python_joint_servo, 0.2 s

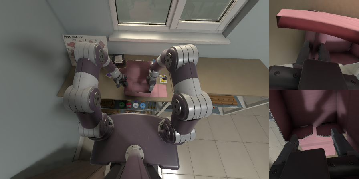R joints -11 23 33 94 0 31 -78, 429 -114 84, -1 0 -100, 100 0 -1, 82. L joints -1 24 34 97 44 29 -41, 432 107 73, 4 -34 -94, -3 -94 34, 25. Torso joints 650. Base. Camera 4 4 749, 49 2 -87, 5 -100 0
right.servo_j([-0.200, 0.394, 0.570, 1.644, -0.003, 0.542, -1.364])
right.gripper.move(0.082)
left.servo_j([-0.015, 0.425, 0.586, 1.697, 0.776, 0.512, -0.709])
left.gripper.move(0.025)
torso.move(0.650)
base.move(0.000, 0.000, 0.000)

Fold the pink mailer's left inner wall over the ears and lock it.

right.servo_j([-0.196, 0.422, 0.580, 1.632, 0.010, 0.530, -1.380])
right.gripper.move(0.083)
left.servo_j([-0.117, 0.488, 0.493, 1.750, 0.507, 0.383, -0.379])
torso.move(0.649)
